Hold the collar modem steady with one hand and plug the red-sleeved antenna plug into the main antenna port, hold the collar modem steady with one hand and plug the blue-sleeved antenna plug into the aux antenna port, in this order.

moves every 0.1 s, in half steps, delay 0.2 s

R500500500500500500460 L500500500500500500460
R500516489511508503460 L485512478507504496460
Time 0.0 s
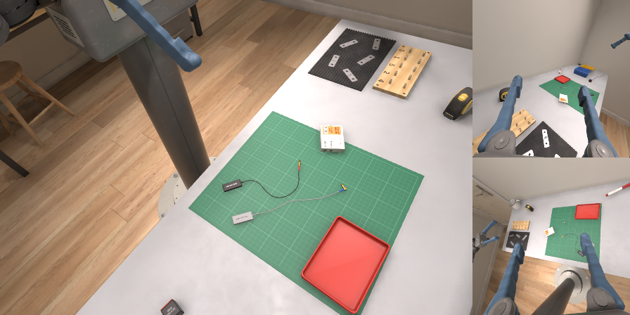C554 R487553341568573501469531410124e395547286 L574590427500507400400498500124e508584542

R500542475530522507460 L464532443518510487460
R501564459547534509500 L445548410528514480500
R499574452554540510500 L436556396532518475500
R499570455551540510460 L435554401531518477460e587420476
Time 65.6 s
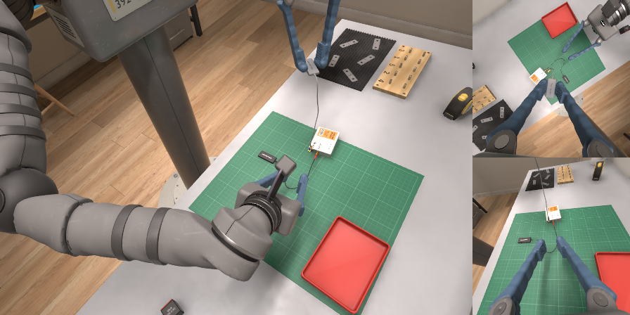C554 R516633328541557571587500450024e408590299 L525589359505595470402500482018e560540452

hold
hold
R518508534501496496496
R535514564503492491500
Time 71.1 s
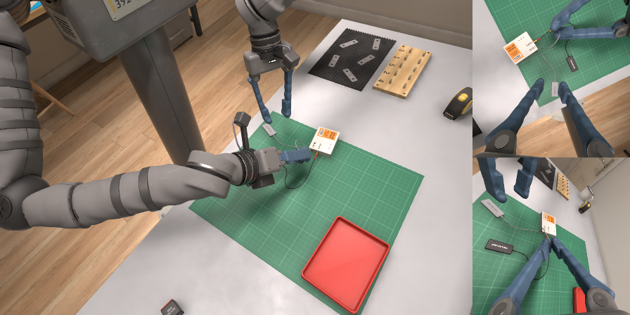C554 R524638345573550547566430473002e393605306 L512635372509596472404501472039e559566454

L587506470499570501500
L587506470496570501500
L582508473493566502500
L570512476493558502500
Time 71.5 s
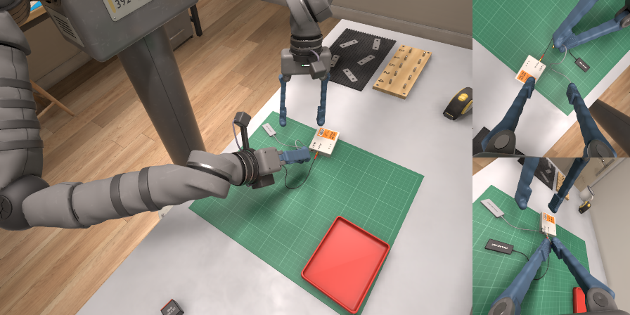C554 R524638345573550547566430473002e393605306 L527636367496596473401500514072e560561461

L552516484494544500500
L532516487497528500500
L515514495
hold
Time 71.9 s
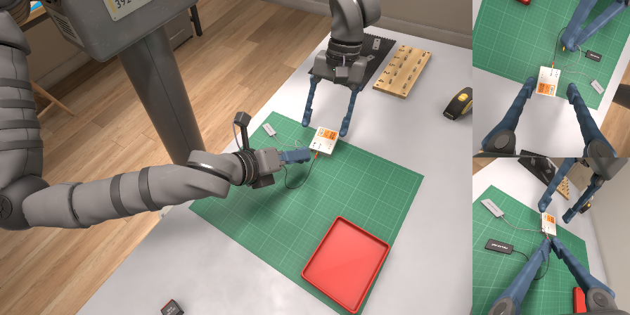C554 R524638345573550547566430473002e393605306 L539638363486595473411500545072e561560462

hold
hold
hold
L500518500507500496494
L501536501510500493500
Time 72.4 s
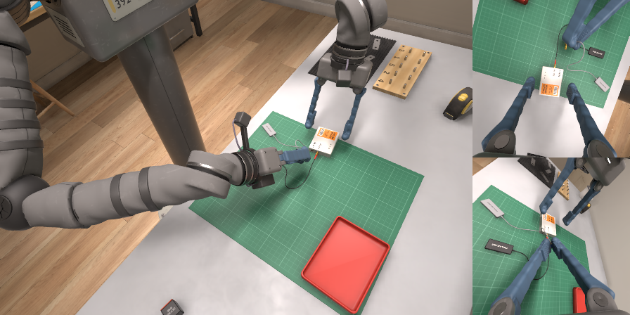C554 R524638345573550547566430473002e393605306 L540640363485595473412500548072e560561462

L500548500510500493500
L500546500507500496500
L501532501
L500516500
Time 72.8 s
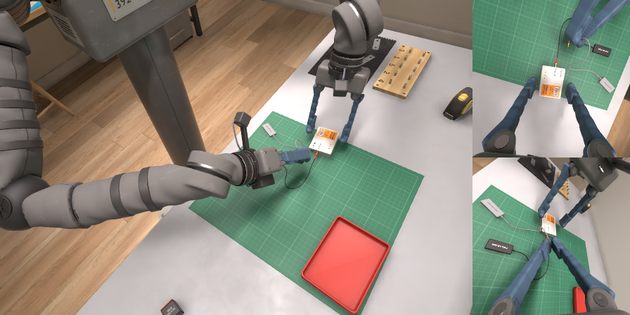C554 R524638345573550547566430473002e393605306 L540643363487596476412500548066e560562458

hold
L500500500500500500460
L500500500500500500460
L500500500500500500460
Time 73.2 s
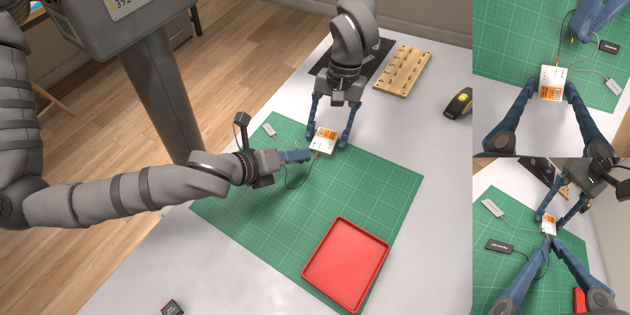C554 R524638345573550547566430473002e393605306 L540649363489597479412500548066e560564457

L500500500500500500460
L500500500500500500490
L500500500500500500490
L500500500500500500490
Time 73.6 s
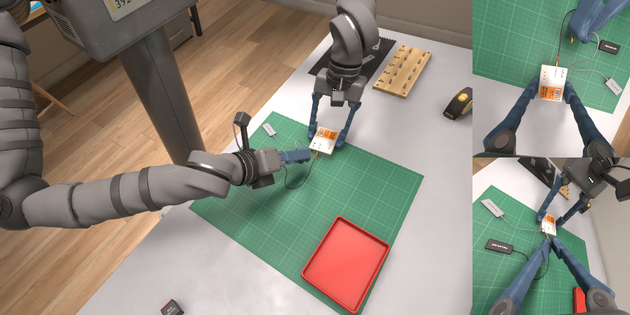C554 R524638345573550547566430473002e393605306 L540649363489597479412500548054e560564457

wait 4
L500498500497500500500
R500502503 L500496500494500503500
R507516515500502500500 L501494501487500507500
R515532531500504497500 L501494501483500509500
R519536538
R519530535 L500498500492500503500
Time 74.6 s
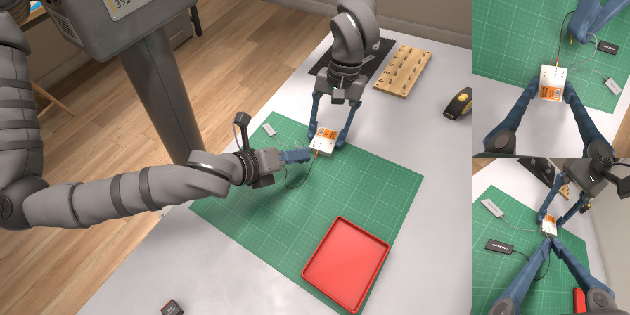C554 R524638345573550547566430473002e394605307 L540648363487596476412500548053e560564459

R515518525
R510512518
R506506511
hold
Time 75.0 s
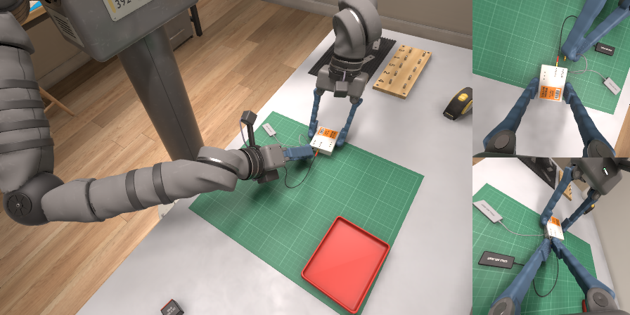C554 R527644351574549546565429472002e396609310 L540648363484594470412501548053e560566463

hold
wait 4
R501500501
R501502504
R504502507
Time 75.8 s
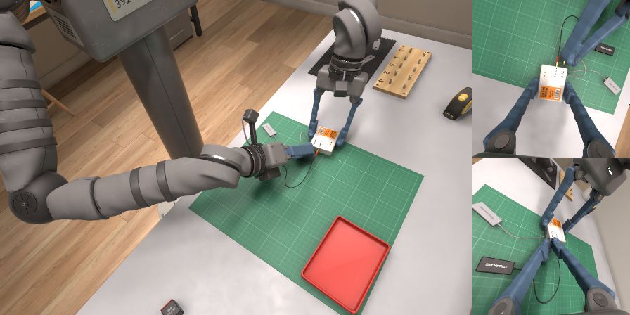C554 R528645353574549546565429472002e397610311 L540648363484594470412501548053e560566463

R504502507
R504500507
R503500506
R503500506
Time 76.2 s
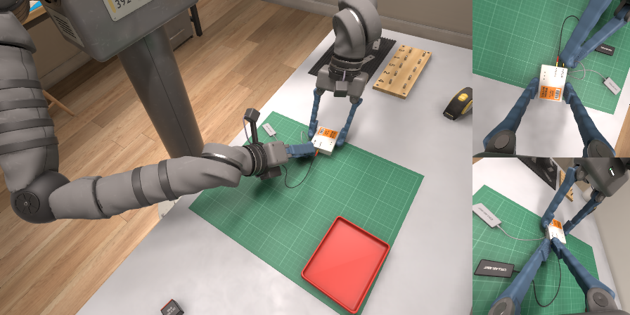C554 R529645354574549546565429472002e398610312 L540648363484594470412501548053e560566463

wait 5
R501502504
hold
R503502506 L497498497
R503502506
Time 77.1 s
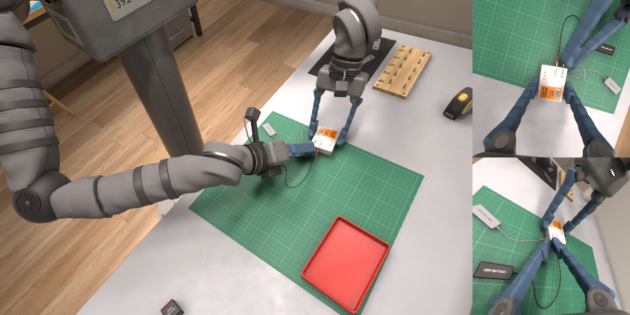C554 R529645354574550545565429472002e398610312 L540648363484594470412501548053e560566463

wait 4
R503502506 L497498494
R503502508 L496498493
R504502510
R506502511 L494498492499500501500
hold
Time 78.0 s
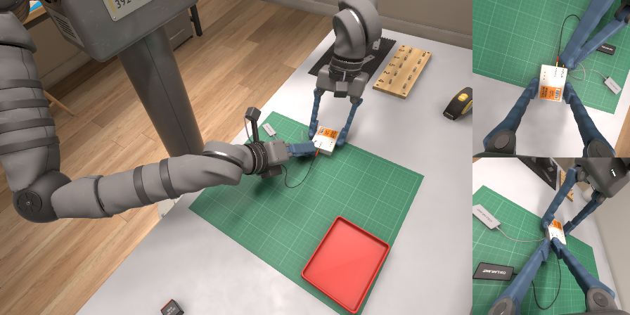C554 R529645354574550545565429472002e398611312 L540648363485594470412501548053e560566463

hold
hold
R503502511 L494496492
R504502513 L493496490
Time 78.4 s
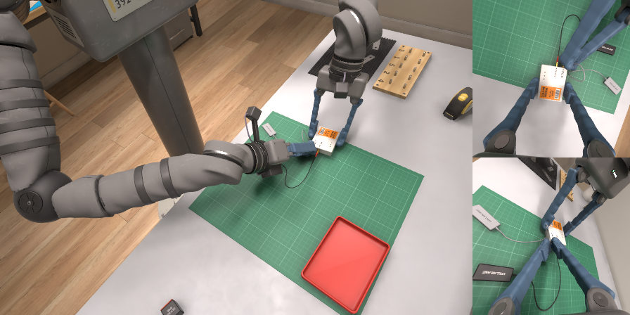C554 R529645355574550545565429472002e399611312 L540648363485594471412500548053e560566462

R506502514
R507502515 L491496489
hold
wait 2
R504502510 L494496492
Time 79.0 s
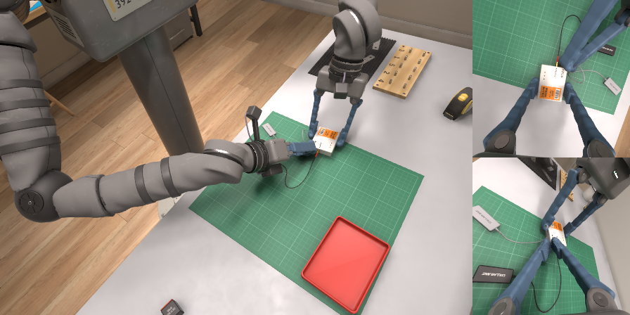C554 R530645355574550545565429472002e399611312 L540648363485595471412501548053e560566462

R503500508 L494496494
R503500506 L496498496
R501500504 L497498497
R500500500 L500498500
R499498499 L499498501
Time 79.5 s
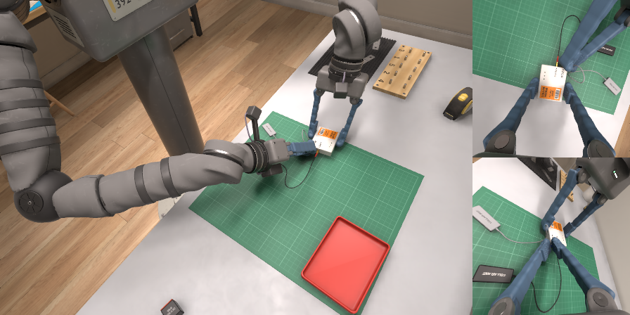C554 R529645355574550545565429472002e399611312 L540648363485594471412501548053e560566462

hold
hold
R500500500
R501502501 L500500500
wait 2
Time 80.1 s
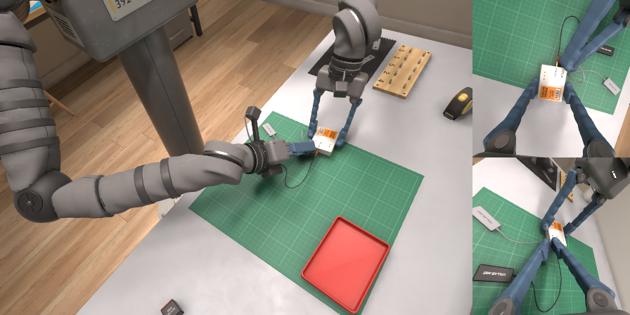C554 R529645355574549546565429472002e399611312 L540648363484594470412501548053e560566463

hold
R500500500500500500510
R500500500500500500507
hold
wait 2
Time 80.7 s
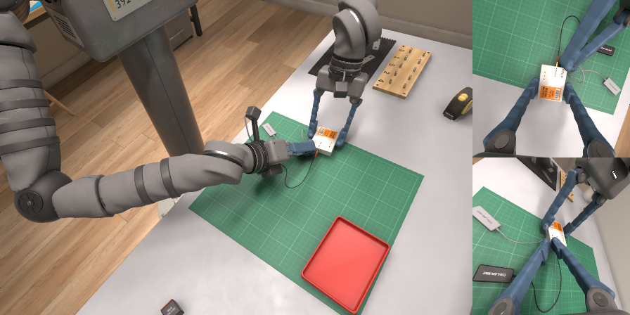C554 R529645355574549546565429472003e399611312 L540648363484594470412501548053e560566463

hold
hold
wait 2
R488490489
R476480474
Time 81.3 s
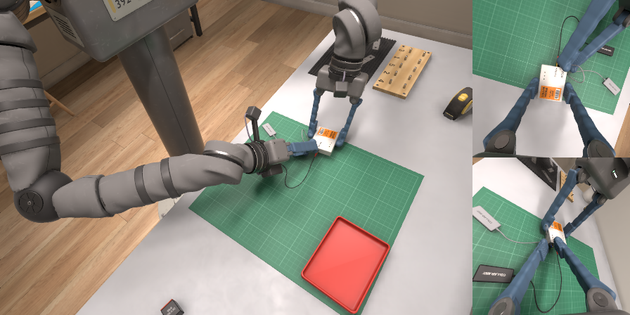C554 R529645355574549546565429472013e399611312 L540648363484594470412501548053e560566463

R465470458500500503500
R461462454503500506527 L500500500501500499500
R464452454507502513500 L500504500511500494500
R468444455512502520500 L500508500518500490516
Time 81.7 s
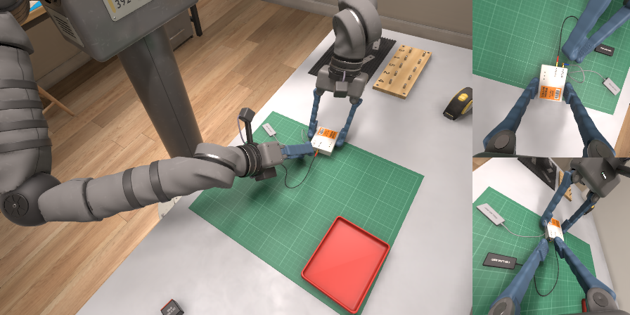C554 R525642350574550545565430472013e395608310 L540648363484594470412501548053e560566463

R474438458515502528500 L500506500517500491500
R475434462518502531500
R477432464518502534500 L500502500
R478434465518504531500
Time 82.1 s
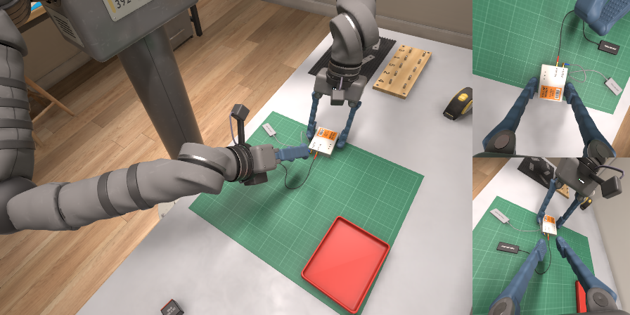C554 R520632343568556548573440466034e392601303 L540649363489597478412501548069e560564458

R485454478512502522500
R493476490 L500498500
L501476501
L501450504
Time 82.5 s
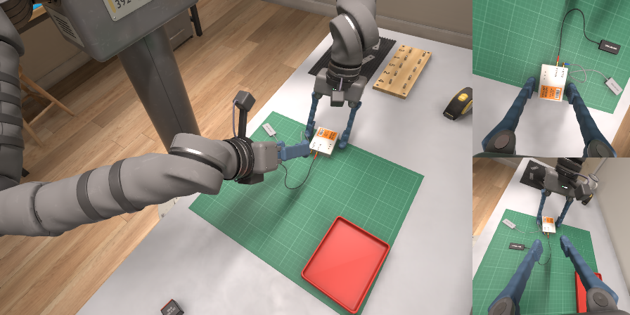C554 R516622338559561552580456460040e394591297 L540649363489597479412500548070e559564457

L506426511
L509416517
L515410525
L515410528
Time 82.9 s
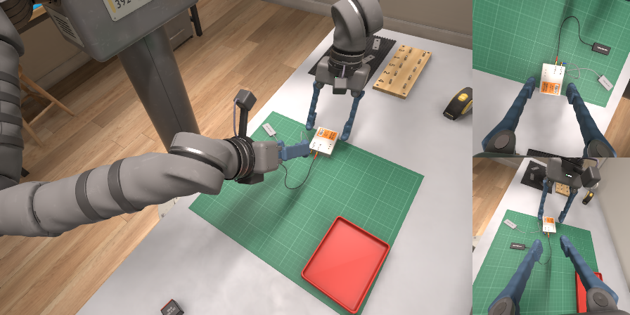C554 R516621337559562552581457460040e395590297 L540640364489597478412501548070e560560458

L513436521
L506468511
L501492504
hold
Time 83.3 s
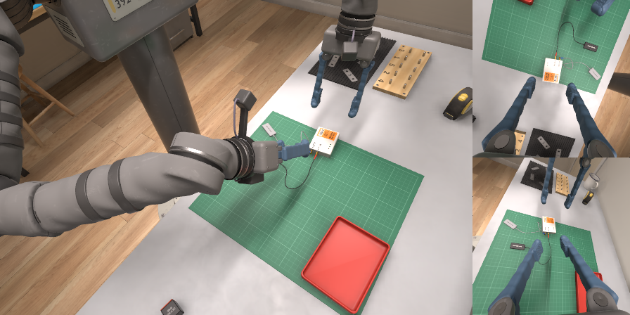C554 R516621337559562552581457460040e395590297 L543626368489597478412501548070e561552464

hold
hold
hold
hold
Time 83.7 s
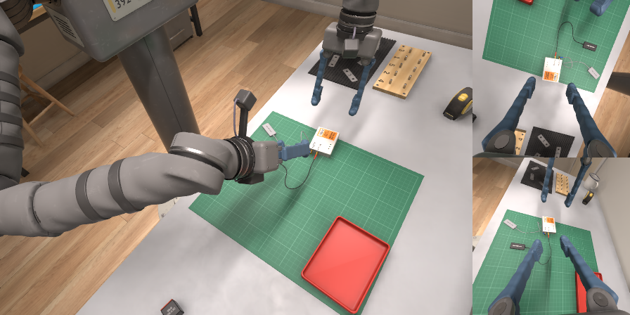C554 R516621337559562552581457460040e395590297 L543626369489597478412500548070e562551465

hold
hold
hold
hold
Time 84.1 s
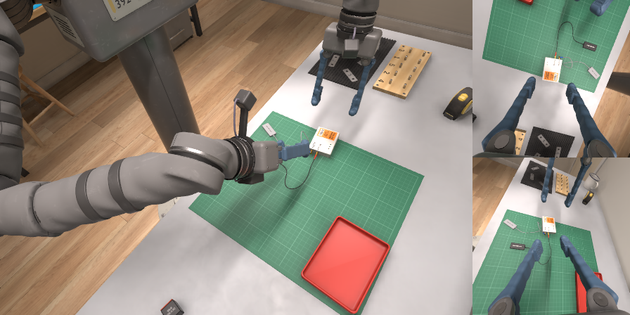C554 R516621337559562552581457460040e395590297 L543626369489597478412500548070e562551465

done
